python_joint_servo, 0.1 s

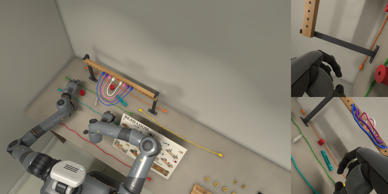R joints 106 29 -90 109 -134 84 -87, 490 93 119, 36 -16 -92, 92 24 32, 7, tips 17 30 108, 25 63 109, 6 44 75, -13 40 67. L joints -4 58 -11 107 -21 -39 49, 612 464 94, 53 53 -66, -83 16 -54, 6, tips 17 -30 108, 25 -63 109, 6 -44 75, -13 -40 66. Torso joints 550. Base. Camera 93 -249 1465, 43 14 -89, 43 -90 7
right.servo_j([1.845, 0.514, -1.576, 1.900, -2.331, 1.465, -1.518])
right.gripper.move(0.007)
right.move_thumb(0.017, 0.030, 0.108)
right.move_index(0.025, 0.063, 0.109)
right.move_middle(0.006, 0.044, 0.075)
right.move_ring(-0.013, 0.040, 0.067)
left.servo_j([-0.069, 1.016, -0.195, 1.866, -0.364, -0.684, 0.854])
left.gripper.move(0.006)
left.move_thumb(0.017, -0.030, 0.108)
left.move_index(0.025, -0.063, 0.109)
left.move_middle(0.006, -0.044, 0.075)
left.move_ring(-0.013, -0.040, 0.066)
torso.move(0.550)
base.move(0.000, 0.000, 0.000)

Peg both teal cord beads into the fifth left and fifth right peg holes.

right.servo_j([1.813, 0.462, -1.592, 1.791, -2.277, 1.462, -1.569])
right.move_thumb(0.017, 0.029, 0.107)
left.servo_j([-0.055, 1.080, -0.211, 1.882, -0.196, -0.846, 0.792])
left.move_index(0.025, -0.062, 0.110)
left.move_ring(-0.013, -0.040, 0.067)
